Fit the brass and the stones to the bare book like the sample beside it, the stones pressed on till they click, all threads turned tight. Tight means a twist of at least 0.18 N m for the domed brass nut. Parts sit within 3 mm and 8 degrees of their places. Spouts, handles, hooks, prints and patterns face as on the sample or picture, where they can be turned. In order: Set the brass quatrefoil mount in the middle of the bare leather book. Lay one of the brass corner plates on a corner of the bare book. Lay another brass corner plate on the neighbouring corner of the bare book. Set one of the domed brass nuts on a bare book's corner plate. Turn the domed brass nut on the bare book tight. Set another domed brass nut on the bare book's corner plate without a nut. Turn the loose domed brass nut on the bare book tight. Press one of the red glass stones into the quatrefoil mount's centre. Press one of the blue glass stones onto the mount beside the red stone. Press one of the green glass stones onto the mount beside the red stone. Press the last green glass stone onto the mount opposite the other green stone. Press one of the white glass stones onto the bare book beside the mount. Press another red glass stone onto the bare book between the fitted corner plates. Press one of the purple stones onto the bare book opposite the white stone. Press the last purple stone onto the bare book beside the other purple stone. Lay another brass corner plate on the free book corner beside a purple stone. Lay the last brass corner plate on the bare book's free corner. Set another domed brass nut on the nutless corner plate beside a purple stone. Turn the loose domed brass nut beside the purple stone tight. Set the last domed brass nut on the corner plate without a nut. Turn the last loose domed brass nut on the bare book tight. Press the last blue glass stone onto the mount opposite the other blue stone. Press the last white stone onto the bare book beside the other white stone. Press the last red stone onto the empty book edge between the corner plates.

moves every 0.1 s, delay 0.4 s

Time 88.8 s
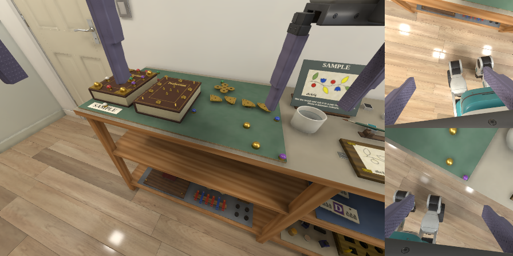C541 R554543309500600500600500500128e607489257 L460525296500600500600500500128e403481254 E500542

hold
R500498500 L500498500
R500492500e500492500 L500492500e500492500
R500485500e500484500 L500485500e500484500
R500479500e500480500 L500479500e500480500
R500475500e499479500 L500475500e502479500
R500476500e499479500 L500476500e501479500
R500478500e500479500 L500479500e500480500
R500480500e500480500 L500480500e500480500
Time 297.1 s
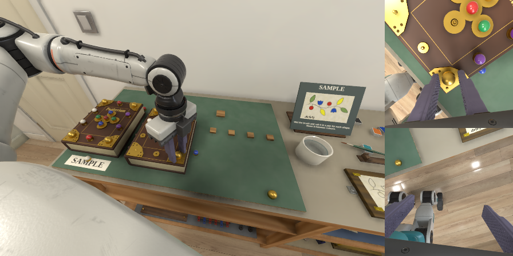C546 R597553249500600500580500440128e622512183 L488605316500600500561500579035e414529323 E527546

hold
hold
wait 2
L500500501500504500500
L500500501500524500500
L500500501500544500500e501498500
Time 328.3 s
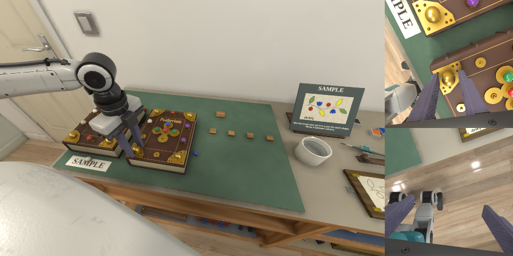C546 R597554249500600500580500440128e622512183 L453606322500600500527500596035e381538298 E527546

hold
hold
hold
L500500501500504500500
L500500501500524500500
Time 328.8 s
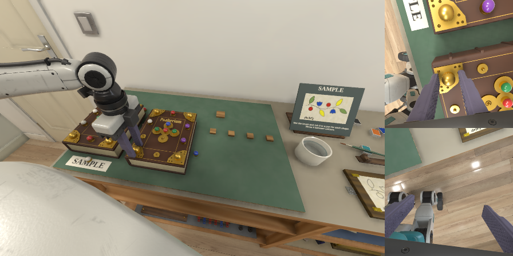C546 R597554249500600500580500440128e622512183 L453606322500600500523500597035e381538298 E527546

L500500501500545500500
L500500500500553500500
L500500500500555500500
L500500500500556500500
L500500500500556500500
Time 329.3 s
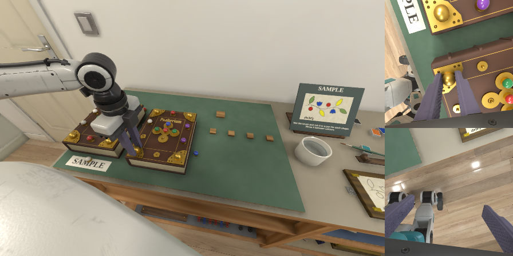C546 R597554249500600500580500440128e622512183 L453606322500600500546500589023e381538298 E527546

L500500500500555500500
Re499500500 L500500500501555500500e500497499
L499500500501556500500
L499500500500556500500
L499500500500555500500
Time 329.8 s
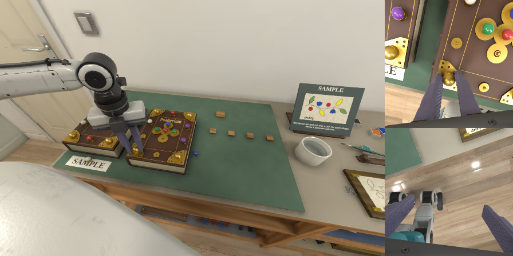C546 R597554249500600500580500440128e622512183 L453606322500600500600500504023e381538298 E527546

L499500500500555500500
L499500500500556500500
L499500500500556500500
L499500501501555500500
L499500501501555500500
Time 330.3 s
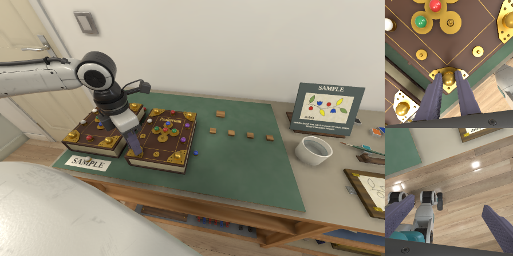C546 R597553249500600500580500440128e622512183 L453605322501600500561500421023e381537298 E527546

Re500501500 L499500501501555500500e500497500
L499500501501555500500
L499500501501556500500
L499500501501556500500
L499500501501555500500
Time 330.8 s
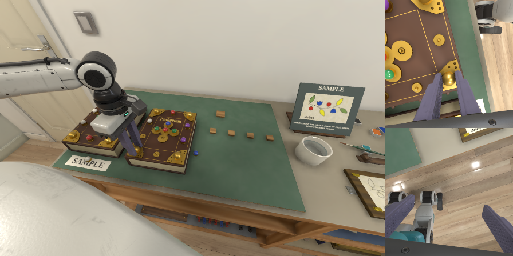C546 R597553249500600500580500440128e622512183 L453605322501600499452500412023e381537298 E527546

L499500502501555500500
L499500502501556499500
L500500502501556499500
L500500501501555500500e500497498
L500500501501551500512
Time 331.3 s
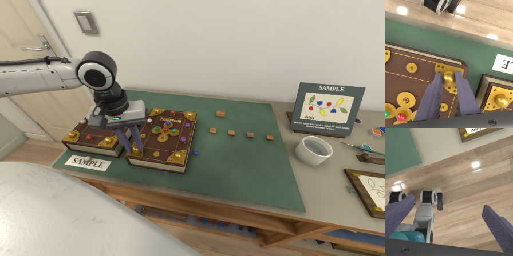C546 R597553249500600500580500440128e622512183 L453605322500600499400500499023e381537298 E527546

L500500501500532500500
L500500501500511500500
hold
L500500500500496500500
L500500500500477500500
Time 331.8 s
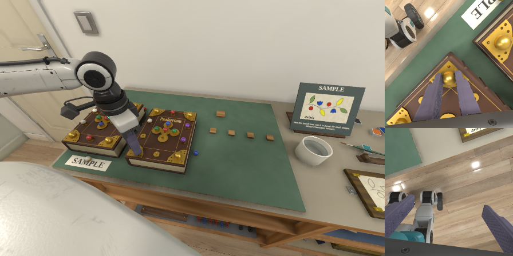C546 R597553249500600500580500440128e622512183 L453605322500600500444500583025e381537298 E527546

L500500500500456500500
L500500500500446500500
L500500500500444500500
L500500500500444500500
L500500500500445500500
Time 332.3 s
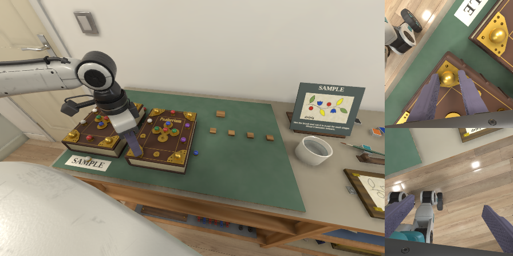C546 R597553249500600500580500440128e622512183 L453605322500600500428500570035e381537298 E527546

L500500500500445500500
L500500500500444500500e501497499
L500500500499444500500
L500500500500445500500
L500500500500445500500
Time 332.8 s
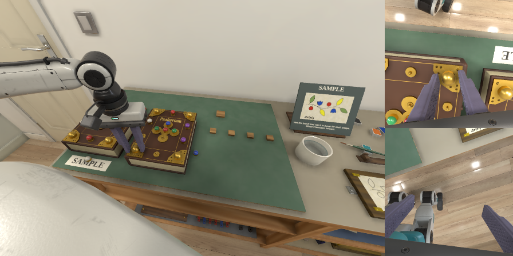C546 R597553249500600500580500440128e622512183 L453605322500600500404500472035e381538298 E527546

L500500500500444500500
L500500500499444500500
L500500500499445500500
L500500500500445500500
L500500500500445500500e501497499
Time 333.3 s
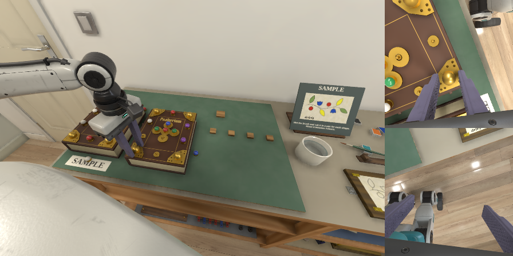C546 R597553249500600500580500440128e622512183 L453605322501600501477501403035e381538298 E527546

L500500500500444500500
L500500500499444500500
L500500499499445500500
L500500500500445500500
L500500500500445500500
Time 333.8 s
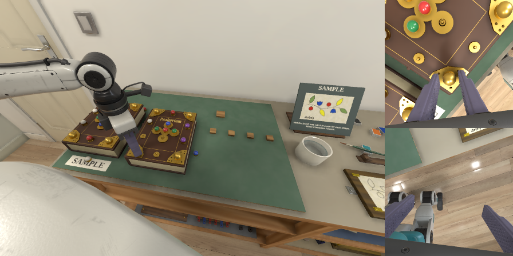C546 R597554249500600500580500440128e622512183 L453606322500600500574500432035e381537298 E527546

L500500500500444500500
L500500500500444500500
L500500500500445500500
Re499500500 L500500500500445500500e500497499
L500500500500448500500
